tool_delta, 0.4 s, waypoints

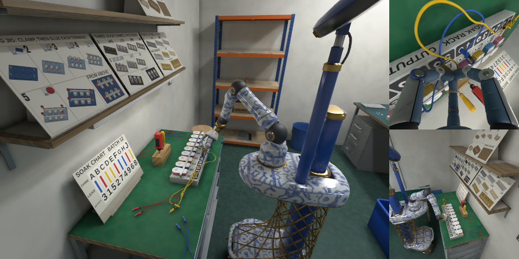R 60 756 1258, -59 69 -42, -56 -72 -40, 0, tips 0 -8 131, 8 2 135, -8 2 135. Base. Camera 837, 0 43 90, 100 0 0

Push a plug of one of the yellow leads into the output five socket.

R497495494500500500499t500504497i486495490m514495490 B500500500
